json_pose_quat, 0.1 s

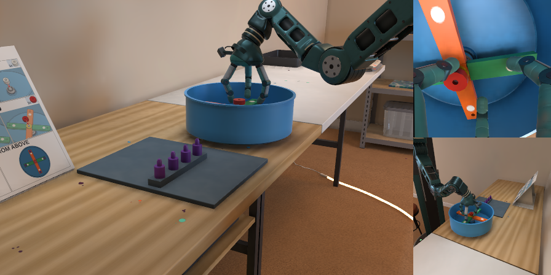R 506 271 98, -1 0 -100, 9 -100 0, 74, tips 0 -44 153, 40 23 153, -40 23 152. Base. Camera -634 683 370, 92 -24 -31, -25 -97 1
{"arm": {"position": [0.506, 0.271, 0.098], "rotation": [0.002, 0.999, 0.047, -0.003], "gripper": 0.074, "thumb": [0.000, -0.044, 0.153], "index": [0.040, 0.023, 0.153], "middle": [-0.040, 0.023, 0.152]}, "base": [0.000, 0.000, 0.000]}

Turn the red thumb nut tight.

{"arm": {"position": [0.491, 0.281, 0.097], "rotation": [0.002, 0.999, 0.047, -0.001], "gripper": 0.075, "thumb": [0.000, -0.046, 0.153], "index": [0.040, 0.024, 0.153]}}
